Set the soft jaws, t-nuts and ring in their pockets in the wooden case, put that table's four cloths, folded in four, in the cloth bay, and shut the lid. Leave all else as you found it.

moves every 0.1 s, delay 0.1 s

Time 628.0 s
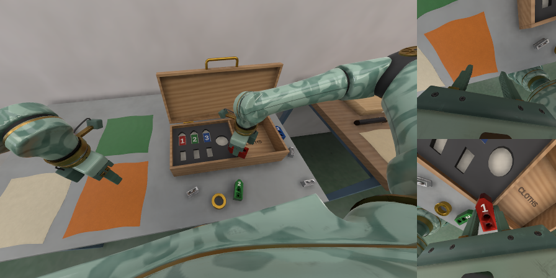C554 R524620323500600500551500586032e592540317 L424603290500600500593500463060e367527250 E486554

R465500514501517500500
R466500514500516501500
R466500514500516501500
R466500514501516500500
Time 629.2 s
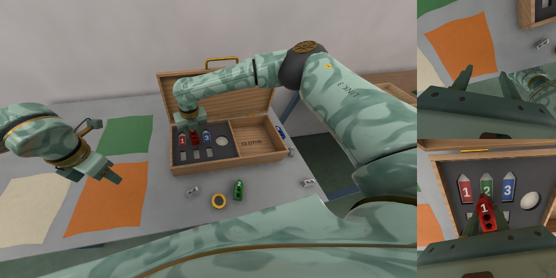C554 R480621341500600500596500528032e547541325 L424603290500600500593500463060e367527250 E486554

R478509510501506500500
R483511508501503500500
R487511507500503501500
R491510506
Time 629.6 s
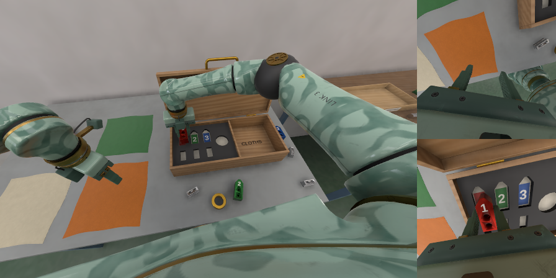C554 R470625345500600500599500517032e535546323 L424603290500600500593500463060e367527250 E486554

R493508505501501500500
R496504502
hold
hold
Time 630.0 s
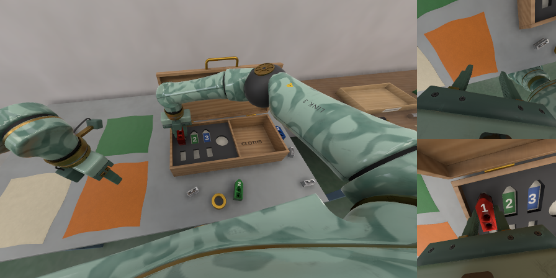C554 R467629347500600500599500514032e531549321 L424603290500600500593500463060e367527250 E486554

hold
hold
hold
R500500499
R500501499
